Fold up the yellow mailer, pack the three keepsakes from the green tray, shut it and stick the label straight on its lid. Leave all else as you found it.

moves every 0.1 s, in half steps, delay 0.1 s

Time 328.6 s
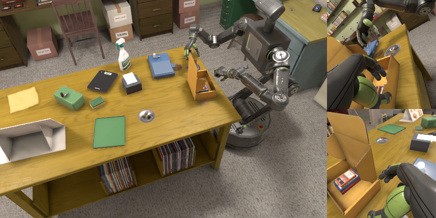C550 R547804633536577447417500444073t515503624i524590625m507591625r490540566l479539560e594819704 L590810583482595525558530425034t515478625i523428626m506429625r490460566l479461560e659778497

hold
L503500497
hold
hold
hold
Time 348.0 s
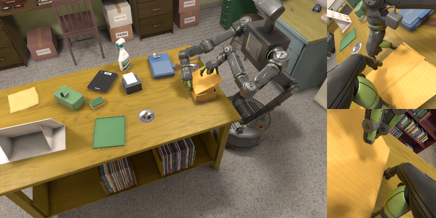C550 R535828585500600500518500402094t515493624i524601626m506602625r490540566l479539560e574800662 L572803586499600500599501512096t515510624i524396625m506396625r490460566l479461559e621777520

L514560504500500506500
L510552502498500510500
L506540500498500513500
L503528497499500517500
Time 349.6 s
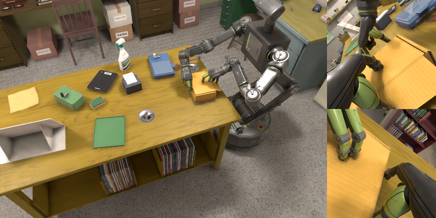C550 R535828586500600500518500402094t514492624i523599626m506602625r490540566l479539560e574799662 L573822586474596497596526512088t515507624i524406625m507402625r490460566l479461559e629791517

Rt502501501i502507497 L490502498499500520500m500505500
Ri502507496 L490494498499498514500t500492501m500504500
Rt503500501i503508496 L487486498500498506500t500491501
Rt505499500i503506496 L485478498499500498500
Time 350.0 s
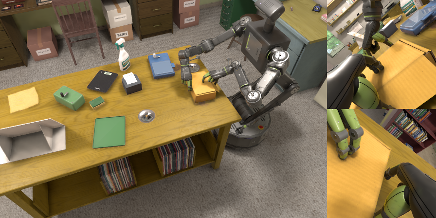C550 R535828586500600500518500402093t512493624i523601626m506602625r490540566l479539560e574799662 L572822586461592495591539511084t515508623i524409626m506408625r490460566l479461559e631793517

L483470496499500493500t501494501
Rt507497499 L486472496501498492500t501482503i499505501m500506500r500500499l500500499
Rt506496499i503505498 L490482498t501469502i499512500m500512499r500500497l500500497
Rt506495499i502504499 Lt502466502i499512500m500512499l501500497
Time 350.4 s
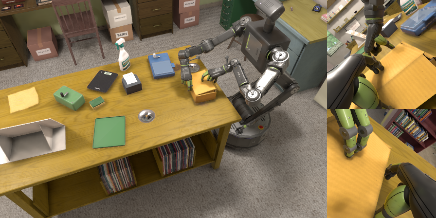C550 R534828586500600501518501402091t513496625i523601624m506602625r490540566l479539560e574799662 L570818585466594496593534511083t514508623i524410626m506410625r490460566l479461559e629790517

Rt505494499 Lt502476501i500507499m500508499r500500497
Rt505494499i502504500 Lt503486501i500504500m499506500r500500497l501499498
Ri502504500 Lt503496500i500501500m499500501
Ri501504500 Lt503497500i500499500r500499498l500499499
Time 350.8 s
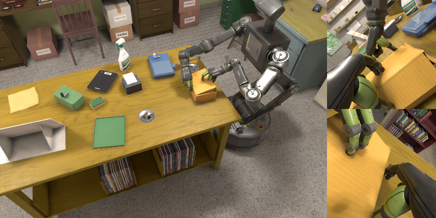C550 R535828586500600500518500402094t516493624i524602624m506602625r490540566l479539560e574799662 L569817585465594496593535511069t513499625i524415626m507414624r490460562l479460556e629790517

Li500499500
Rt503498500 Ll500500499
Lr499499499
Rt503499500i500501500 Lr499499498l500500499
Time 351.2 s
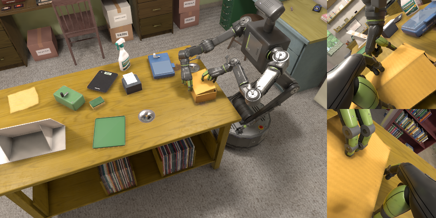C550 R535828585500600500519500402096t516491624i525604624m506602625r490540566l479539560e574799662 L569817585466594496593535511075t514503624i524414626m506413625r491459560l479459555e629790517

Ri500500501 Lt501493501i500499500m500499500
Rt503501500 L497496500500498497500t501492501i499500500m500501500r500500499
Rt502500500 L494486500500498494500m500502500r500501502l500500501
Rt500506502i500496502m500497501r500500499l500500499 L490476498501498492500t502490501i500503500m500504500l500501502
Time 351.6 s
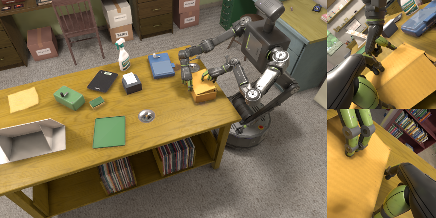C550 R535828585500600500519500402096t516491624i524605625m506602625r490540566l479539560e574799662 L570817585466594496593534511075t514504624i524413626m506413625r490458559l479459554e628789517

Rt500511503i500493502m500494501r500500497l500500498 L485470498501498486500m500502500r500500503e484470500
Rl501500497 L482468497503500482500t501489501i500501500r500500502l501501502e483462502
Rt501506502i500496501m500498500r500500497 L482470497502500485500e486472505
Rt501502501i501498501m500501500r500500497l501500497 L483476496501500492500
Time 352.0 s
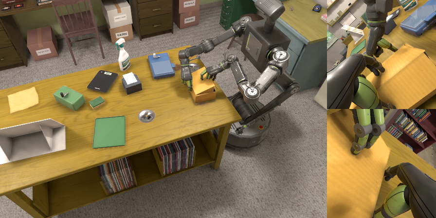C550 R535828586500600500518500402087t513497625i523601626m506596626r491540564l479539557e574799662 L567812585478597497597522512072t515502624i524415626m506415625r490459562l479461556e625783518

Rt502500500m500502500 L487484498500498500500
Rt502500500i501499500m500502500r499501498l500501498 L493492498500500506500
Rt502499500 L496496498500500506500
Rm500502500r499501500l499501500 L497496500
